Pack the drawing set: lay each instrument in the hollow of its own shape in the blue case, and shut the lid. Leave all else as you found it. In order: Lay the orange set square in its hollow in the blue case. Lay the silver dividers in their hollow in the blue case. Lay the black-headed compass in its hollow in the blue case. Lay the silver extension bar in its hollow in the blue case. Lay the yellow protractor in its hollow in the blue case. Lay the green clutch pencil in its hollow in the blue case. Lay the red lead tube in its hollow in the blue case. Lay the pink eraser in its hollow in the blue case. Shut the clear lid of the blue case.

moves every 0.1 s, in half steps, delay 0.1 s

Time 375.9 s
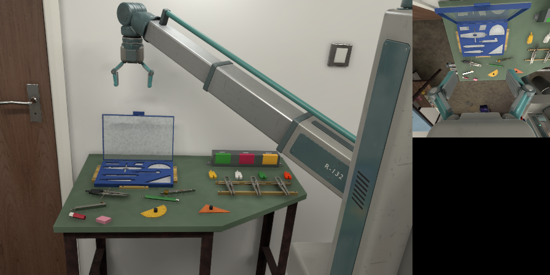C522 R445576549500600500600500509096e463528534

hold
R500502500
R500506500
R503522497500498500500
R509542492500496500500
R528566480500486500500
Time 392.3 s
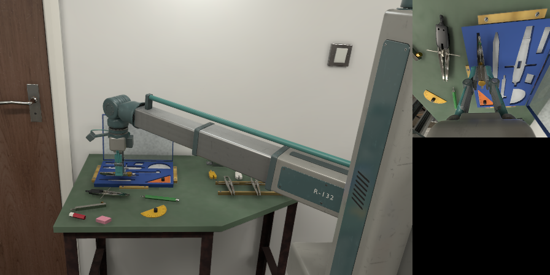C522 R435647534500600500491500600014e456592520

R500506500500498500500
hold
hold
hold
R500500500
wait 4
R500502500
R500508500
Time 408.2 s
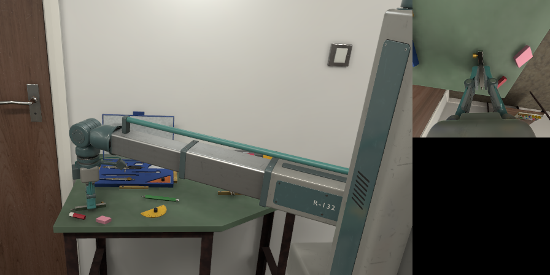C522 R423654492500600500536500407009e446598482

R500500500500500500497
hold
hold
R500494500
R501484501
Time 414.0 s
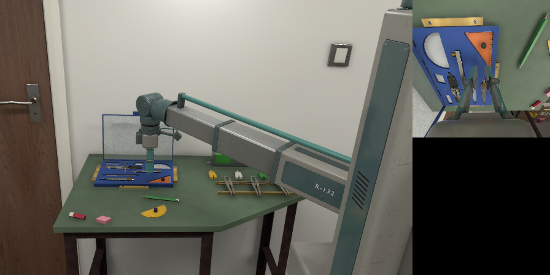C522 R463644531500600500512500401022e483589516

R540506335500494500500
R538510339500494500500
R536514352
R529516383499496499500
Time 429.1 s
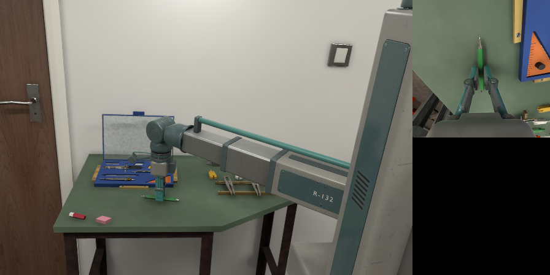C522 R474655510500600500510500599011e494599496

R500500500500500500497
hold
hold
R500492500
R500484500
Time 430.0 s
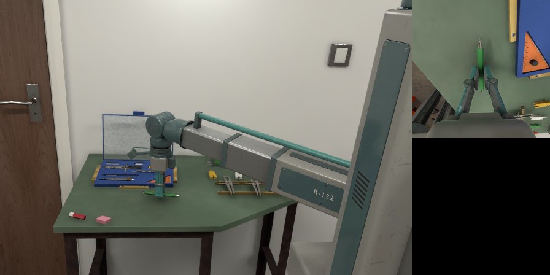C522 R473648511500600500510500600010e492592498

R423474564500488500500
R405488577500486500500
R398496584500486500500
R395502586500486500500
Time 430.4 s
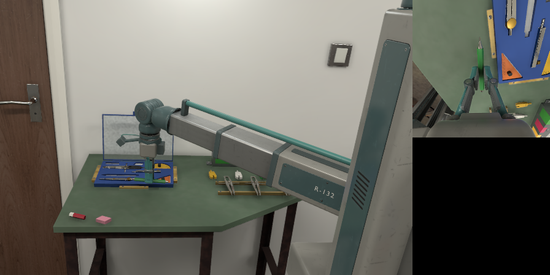C522 R459644522500600500502500600010e477589510

R398504584500486500500
R402506580500486500500
R420512567500488500500
R439516549500490500500
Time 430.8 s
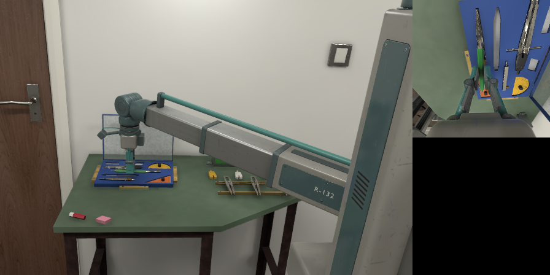C522 R441644537500600500494500600010e459589524

R464518529
R484516515
R496512504501498501500
hold
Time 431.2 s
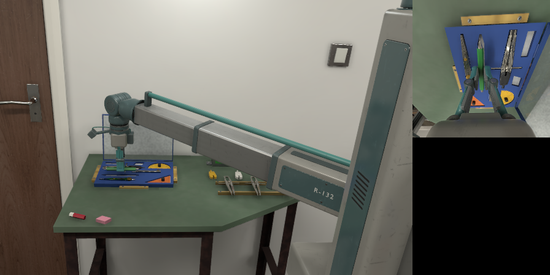C522 R434647542501600500490500600010e455592528

hold
R500500500
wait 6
R500502500
R501508499501502499500
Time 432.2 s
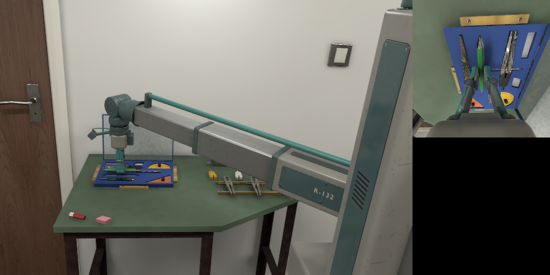C522 R434648542500600500490500599010e455592528

R500514500
R500518500
R500518500501500501500
R500514500
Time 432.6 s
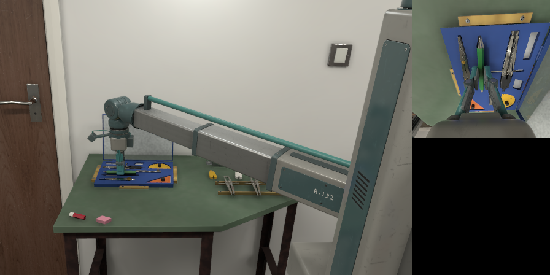C522 R434651542500600501491499600010e455595527

hold
hold
hold
R500500500500500500506
hold
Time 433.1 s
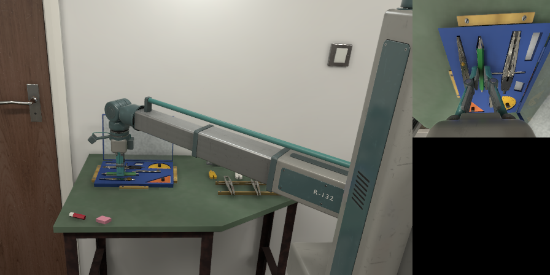C522 R434652542500600501490499600010e455596527

hold
hold
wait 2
R500494500
R501486499
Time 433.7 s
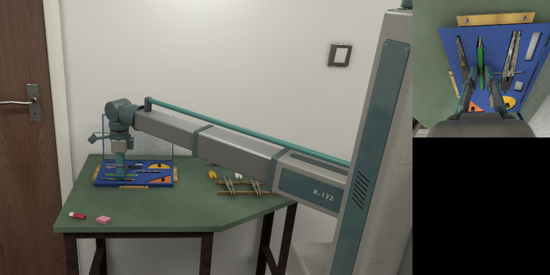C522 R434652542500600501490499600016e455596527

R499470493500496500500
R497458484500490500500
R488460457500474500500
R480472430500458500540
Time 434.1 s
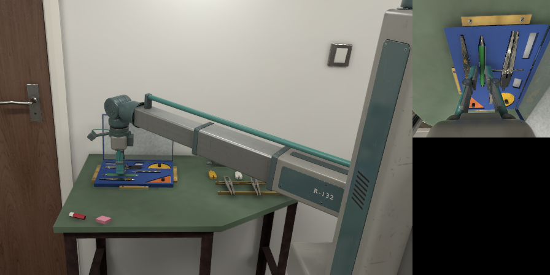C522 R434646540500600501487499599016e455590525

R471488397499442499540
R467496376499432499540
R462500362499428499540
R461500358500426500532
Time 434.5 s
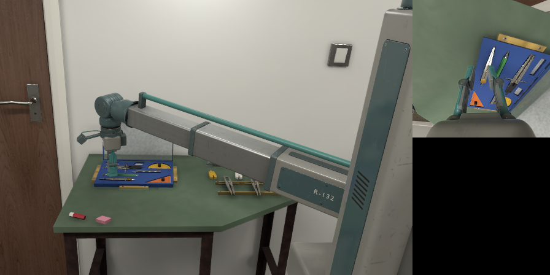C522 R429644522500600501453499588040e450589506

R461502358500426500500
R462506359500426500500
R462512365497426500500
R466516375497430500500
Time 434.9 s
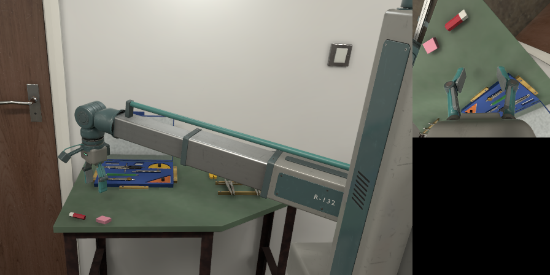C522 R422644497500600501418499558065e444590484

R473516401497442500500
R481514428500458500500
R488510460500476500500
R495508483
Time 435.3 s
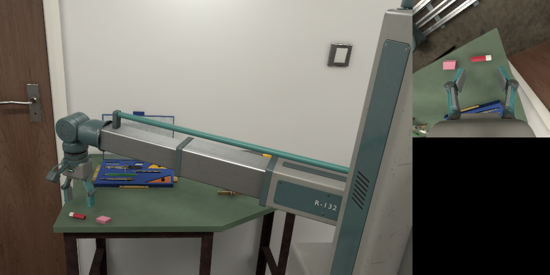C522 R417647480500600501404500527065e441592471

hold
hold
R500500500
hold
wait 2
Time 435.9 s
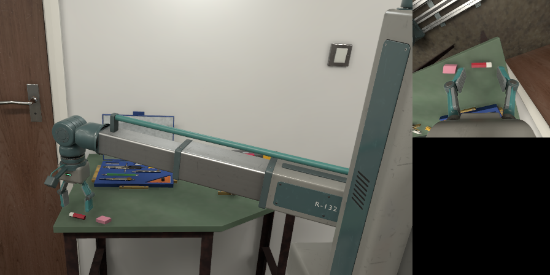C522 R417648478500600500403500525065e441592471

hold
R500502500
R500506500
R500514500
R499522499499500499500
R499528499
R500528500
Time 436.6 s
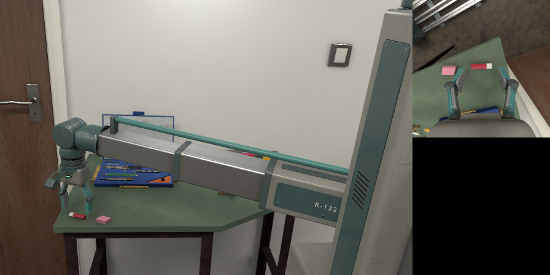C522 R417651478500600500403500525065e440595471

R500522500
R500514500
hold
hold
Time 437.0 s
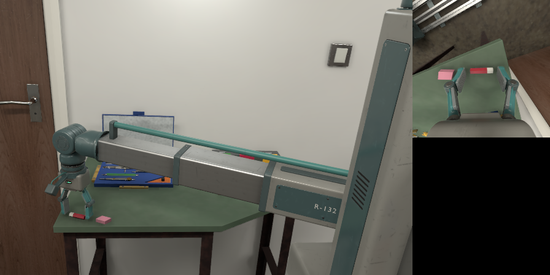C522 R417654478501600500403501525065e440598471

R500500500500500500479
hold
hold
hold
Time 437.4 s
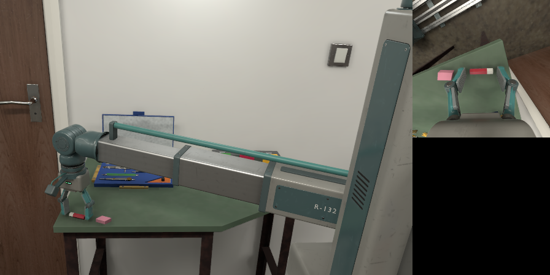C522 R417654478501600500403501525056e440598471

hold
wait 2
R500500500500500500495
hold
hold
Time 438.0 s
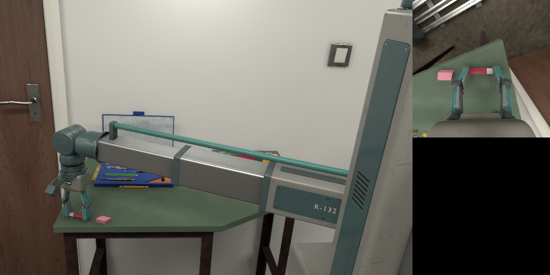C522 R417654478501600500403501525048e440598471

hold
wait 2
R500494500
R503484500
R501464504500506500500
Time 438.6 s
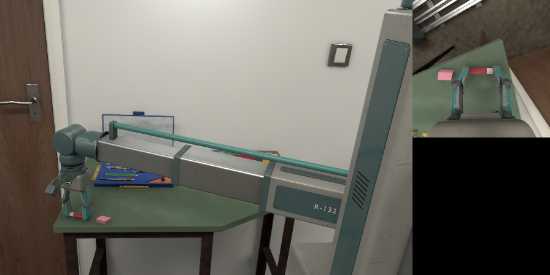C522 R417653478501600500403501525048e440597471

R501450513500514500500
R501450534501536499500
R504460558503558500500
R505478587503582500500
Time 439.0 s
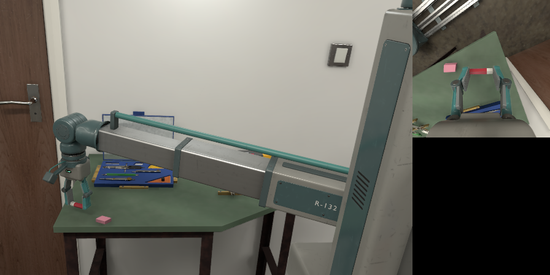C522 R417645483501600500410501543048e440590475

R506490605504596502500
R505496614504604502500
R507498618504606502500
R507500618503608503500
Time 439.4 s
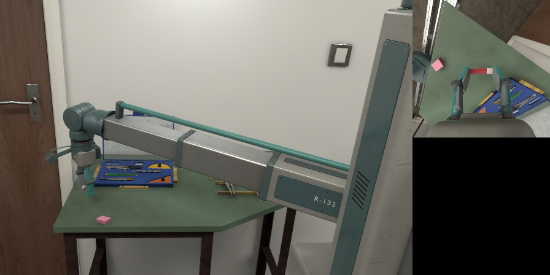C522 R418644503501600502451499587048e441589492

R505500619504608504500
R505500619504608504500
R505500619504606504500
R506500618504606504500
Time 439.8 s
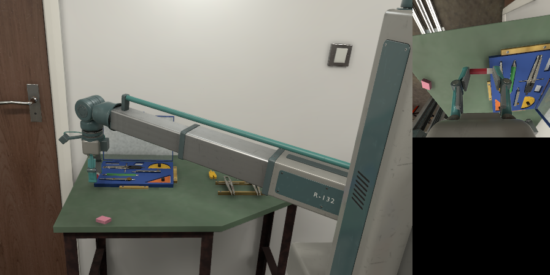C522 R419644524500600504515497599048e441589510

R508500619503606506500
R506500618503608506500
R506502618503608506500
R507504615503606506500
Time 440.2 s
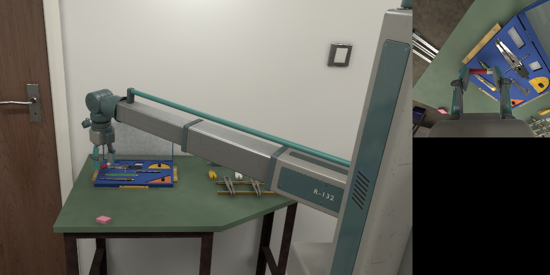C522 R421644545500600505573497568048e442589529

R506508608503602506500
R504512591503588506500
R503518570503568506500
R502518541503542503500
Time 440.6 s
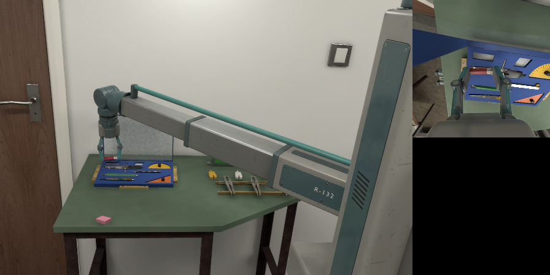C522 R421646562499600506598499519048e442590544

R502518520501522501500
R500512506
hold
R500502500
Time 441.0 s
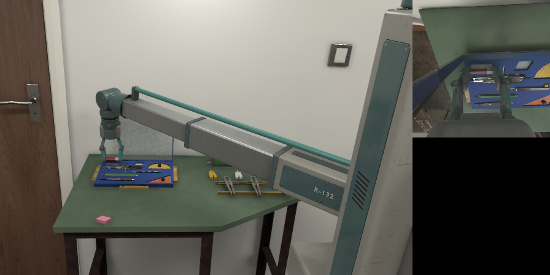C522 R421648565499600507600500510048e442593546

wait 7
R501502499
R501508499
R500514500500500503500
R500516500
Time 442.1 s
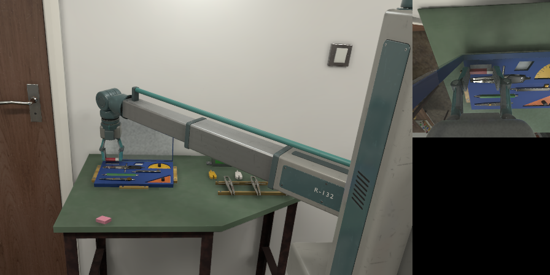C522 R422649565499600507600500510048e442594546

R500516500
R500512500
hold
hold
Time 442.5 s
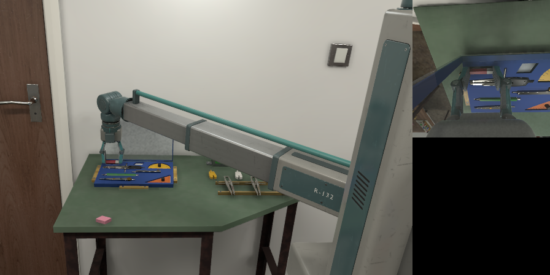C522 R422652565498600507600501510048e443596546

hold
R500502500500500500510
R500502500500500500506
R500500500
hold
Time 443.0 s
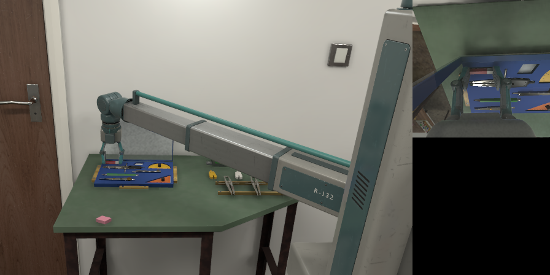C522 R422652565498600507600501510053e443596546

hold
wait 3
R500494500
R501486499
R502470493500502500500
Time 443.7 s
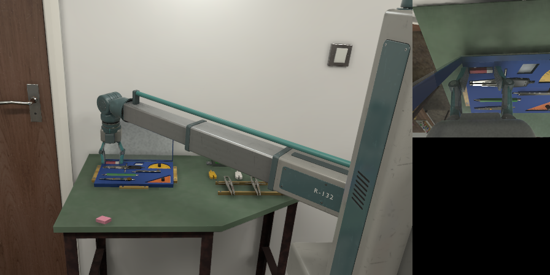C522 R422651565498600507600501510054e443595546

R504458483500504500500
R507460456499512501500
R511472428499520501491
R517486396497526500500
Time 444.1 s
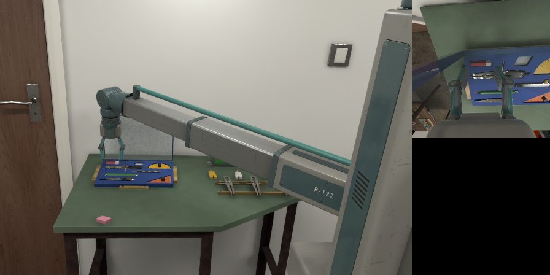C522 R422645560498600507600502505054e444589540

R521494374497530500500
R523498361496532501500
R525500357496534501500
R523500358496534501500
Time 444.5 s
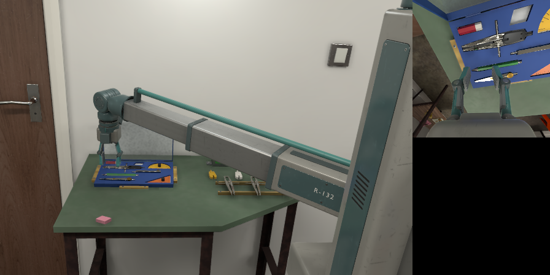C522 R426644538499600505599502487045e448589519

R522500357496534501500
R522500357496534501500
R523502355496534501500
R523504355496534498500
